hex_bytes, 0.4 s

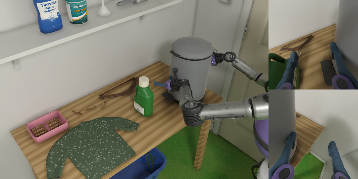R 435 1008 1603, -84 38 40, 42 -1 91, 97. L 173 1010 1371, -46 38 80, 87 2 50, 97. Camera 1171, 0 62 79, 100 1 0

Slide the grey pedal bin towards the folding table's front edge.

7BE7637578427F27D80007967FD7087F67E4811000
